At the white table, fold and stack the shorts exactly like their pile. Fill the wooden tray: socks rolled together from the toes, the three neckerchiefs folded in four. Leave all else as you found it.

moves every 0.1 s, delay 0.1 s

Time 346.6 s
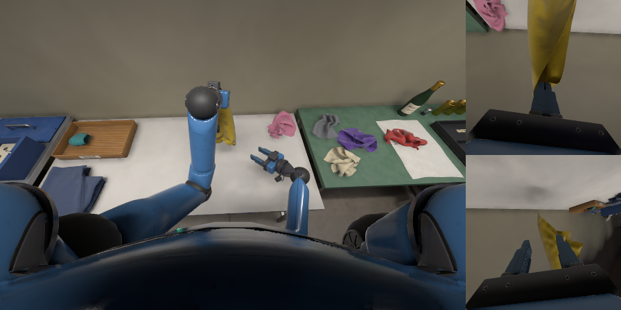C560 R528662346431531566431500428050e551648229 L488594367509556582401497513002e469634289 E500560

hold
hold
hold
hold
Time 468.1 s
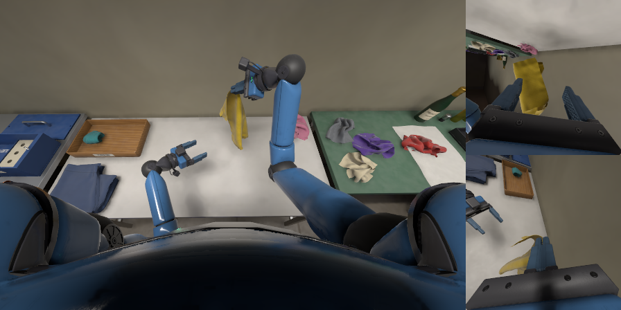C560 R501595374436561546508446584002e545625304 L462657349574528561436500577081e448649239 E500560

hold
hold
hold
hold
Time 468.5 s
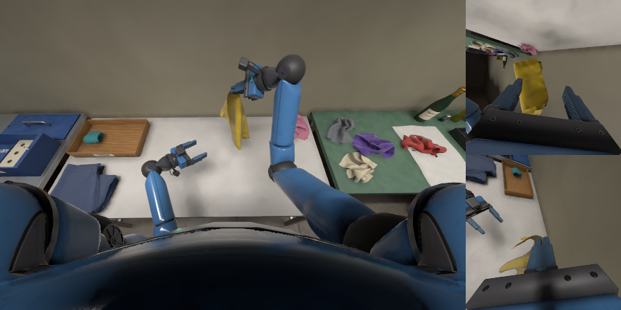C560 R501595374436561546508446584002e545625304 L462657349574528561436500577081e448649239 E500560

hold
hold
hold
hold
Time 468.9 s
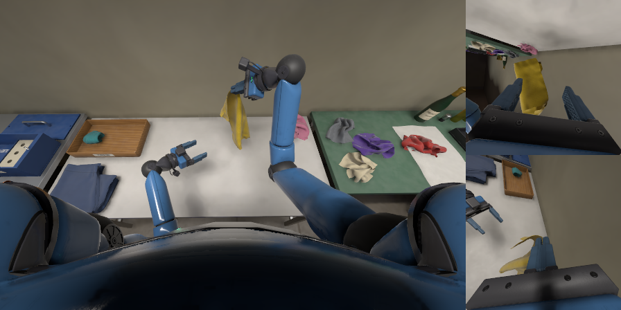C560 R501595374436561546508446584002e545625304 L462657349574528561436500577081e448649239 E500560

hold
hold
hold
hold
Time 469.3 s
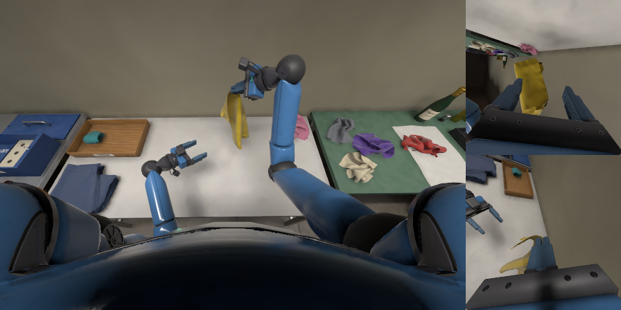C560 R501595374436561546508446584002e545625304 L462657349574528561436500577081e448649239 E500560

hold
hold
hold
hold
hold
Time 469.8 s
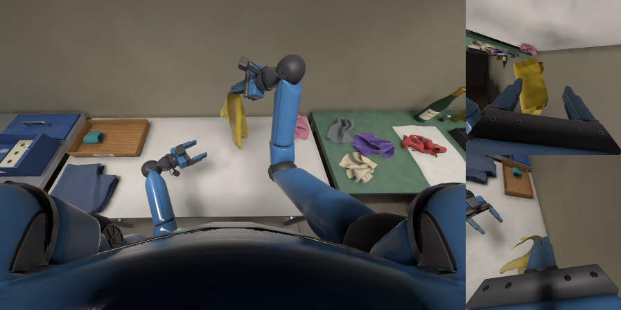C560 R501595374436561546508446584002e545625304 L462657349574528561436500577081e448649239 E500560

hold
hold
hold
hold
